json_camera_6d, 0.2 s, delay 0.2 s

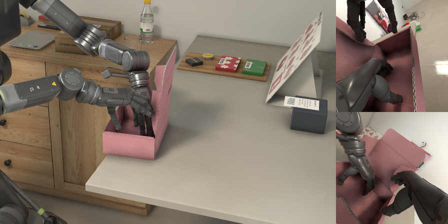R -102 17 1532, 41 75 53, 89 -46 -3, 85, tips 15 -3 124, 22 98 125, 4 96 125, -12 96 122, -28 96 107. L -88 58 1680, -3 89 45, -34 -43 84, 79, tips 15 2 124, 21 -93 126, 4 -92 124, -13 -94 122, -27 -93 108. Base. Camera 1680, 4 -89 -46
{"right": {"position": [-0.102, 0.017, 1.532], "rotation": [-0.216, -0.482, 0.849, 0.888, -0.458, -0.034], "gripper": 0.085, "thumb": [0.015, -0.003, 0.124], "index": [0.022, 0.098, 0.125], "middle": [0.004, 0.096, 0.125], "ring": [-0.012, 0.096, 0.122], "little": [-0.028, 0.096, 0.107]}, "left": {"position": [-0.088, 0.058, 1.680], "rotation": [-0.941, 0.126, -0.315, -0.338, -0.433, 0.835], "gripper": 0.079, "thumb": [0.015, 0.002, 0.124], "index": [0.021, -0.093, 0.126], "middle": [0.004, -0.092, 0.124], "ring": [-0.013, -0.094, 0.122], "little": [-0.027, -0.093, 0.108]}, "base": [0.000, 0.000, 0.000]}

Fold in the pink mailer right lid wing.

{"right": {"position": [-0.168, 0.011, 1.529], "rotation": [-0.236, -0.484, 0.843, 0.946, -0.314, 0.084], "gripper": 0.085, "thumb": [0.015, -0.004, 0.124], "index": [0.021, 0.098, 0.125], "middle": [0.004, 0.097, 0.126], "ring": [-0.012, 0.097, 0.122], "little": [-0.027, 0.097, 0.106]}, "left": {"position": [-0.091, 0.068, 1.689], "rotation": [-0.940, 0.121, -0.318, -0.338, -0.450, 0.827], "gripper": 0.079, "thumb": [0.015, 0.000, 0.124], "index": [0.021, -0.093, 0.126], "middle": [0.004, -0.093, 0.126], "ring": [-0.013, -0.095, 0.122], "little": [-0.028, -0.095, 0.107]}, "base": [0.000, 0.000, 0.000]}
